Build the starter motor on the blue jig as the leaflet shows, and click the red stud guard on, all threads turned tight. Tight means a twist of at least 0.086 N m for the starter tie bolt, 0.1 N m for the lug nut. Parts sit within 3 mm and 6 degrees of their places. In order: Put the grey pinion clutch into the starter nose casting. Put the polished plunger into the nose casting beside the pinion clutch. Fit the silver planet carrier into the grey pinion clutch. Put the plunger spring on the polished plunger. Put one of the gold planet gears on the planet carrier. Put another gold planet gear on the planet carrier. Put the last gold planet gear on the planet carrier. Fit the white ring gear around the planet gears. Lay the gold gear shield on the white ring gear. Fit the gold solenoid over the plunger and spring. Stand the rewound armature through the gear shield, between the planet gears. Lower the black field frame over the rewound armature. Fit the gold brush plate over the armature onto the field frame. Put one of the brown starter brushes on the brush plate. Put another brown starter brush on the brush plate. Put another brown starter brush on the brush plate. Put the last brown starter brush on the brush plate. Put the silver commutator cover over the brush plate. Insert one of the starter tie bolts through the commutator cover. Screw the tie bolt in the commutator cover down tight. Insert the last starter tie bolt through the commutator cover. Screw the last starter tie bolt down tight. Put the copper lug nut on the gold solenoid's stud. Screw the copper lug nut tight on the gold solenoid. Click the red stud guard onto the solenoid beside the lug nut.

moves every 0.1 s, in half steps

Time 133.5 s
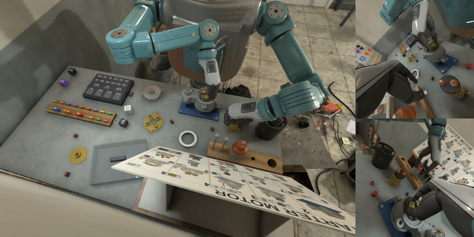C559 R528635364500600499513499401008t516531624i516564625m507545563e452589377 L545632326501600500596500472014t515474624i515432625m507457574e612621353

Rt500497500i500503500
Rt500497500
Rt500496500m500499504
Rm500498507
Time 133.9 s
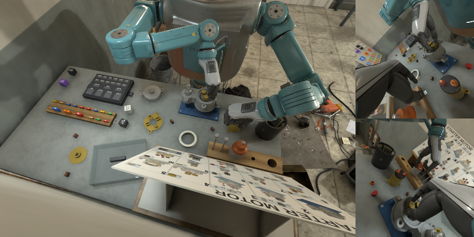C559 R528635364500600499513499401013t516527624i516567625m507544565e452589377 L545632326501600500596500472014t515474624i515432625m507457574e612621353

Ri499501500m500498507
R500494500m499500506
R500486500m499500502
R500474500m500500502
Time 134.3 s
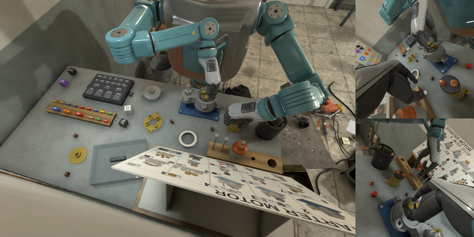C559 R528634364500600499513499401014t516526624i515568625m506543572e452588377 L545632326501600500596500472014t515474624i515432625m507457574e612621353

R500466500m500500502e499472503
R500466500e498460505
R500474500m500501502e499460507
R500484500e498474505
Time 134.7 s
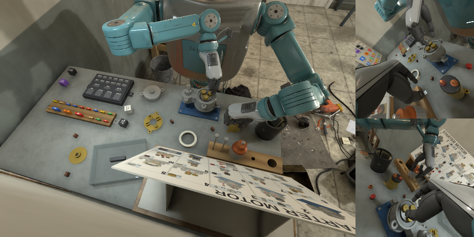C559 R528627364500600499513499401014t516526624i515568625m506543574e452581378 L545631326500600500596500472014t515474624i515432625m507457574e612621353

hold
hold
hold
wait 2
Rt499495501i500507501m499500505
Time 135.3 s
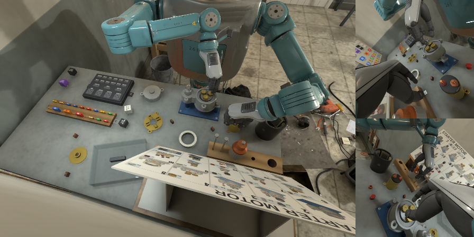C559 R528626364500600499513499401015t516526624i515568625m506544574e452580378 L545632326501600500596500472014t515474624i515432625m507457574e612621353

Rt499483502i500519502m498506525
Rt500471501i506530501m498531545
Rt500468498i506526499m496554543
Rt501477496i506519496m500550524
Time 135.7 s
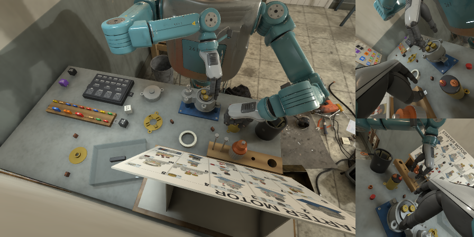C559 R528627364500600499513499401080t515495625i520600626m502582624e452580378 L545632326501600500596500472014t515474624i515432625m507457574e612621353

Ri504509498m503535506
Rm504516500
Ri502503499
Rt500504501i501497501m501499500
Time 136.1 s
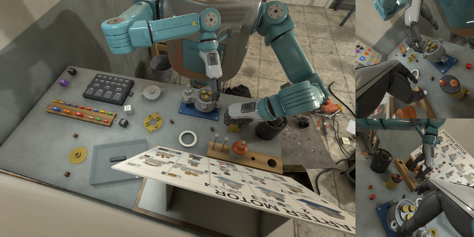C559 R528627364500600499513499401096t516488623i523606624m506605625e452580378 L545632326501600500596500472014t515474624i515432625m507457574e612621353

R495490491t500508502i501493501m500495500
R487480479500498500500i500493501
R473486455500496500500m500495500
R459502433500496500500t499505501m500499500
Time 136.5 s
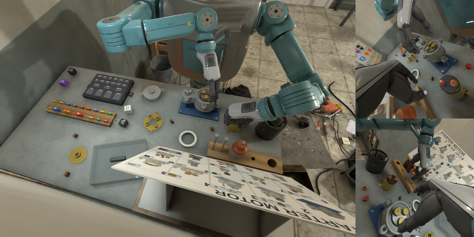C559 R524624358500600499514499401088t516495625i524598626m506599625e448580379 L545631326500600500596500472014t515474624i515432625m507457574e612621353

R448524414502494499500t499500500
R443540405502492499500m500499500e446534516
R440554405500492500500
R443562405498492501500
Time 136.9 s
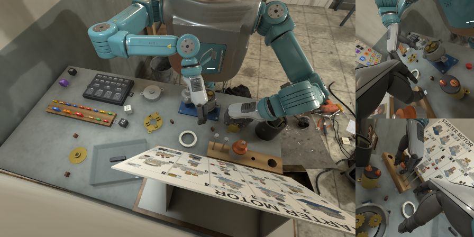C559 R513633339500600500519500402088t515495625i524598626m506599625e438587382 L545631326500600500596500472014t515474624i515432625m507457574e613621353

R449566418500494500500
R459566433500494500500
R473556455
R485546474498496501500
